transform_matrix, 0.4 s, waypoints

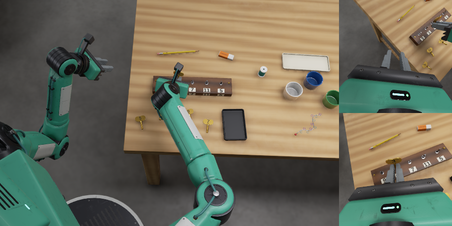R 678 260 83, 58 44 -69, 63 -77 3, 5. L 481 423 152, 64 4 -76, 6 -100 -1, 25. Camera 283 -223 1212, 24 32 -92, 81 -58 1
right matrix: 0.516 0.632 0.578 0.678 0.454 -0.774 0.441 0.260 0.726 0.035 -0.686 0.083; gripper: 0.005
left matrix: 0.763 0.057 0.644 0.481 0.039 -0.998 0.042 0.423 0.645 -0.007 -0.764 0.152; gripper: 0.025

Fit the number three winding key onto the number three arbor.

right matrix: 0.474 0.569 0.672 0.682 0.332 -0.822 0.462 0.269 0.816 0.004 -0.579 0.075; gripper: 0.000
left matrix: 0.763 0.057 0.644 0.481 0.038 -0.998 0.043 0.423 0.645 -0.009 -0.764 0.152
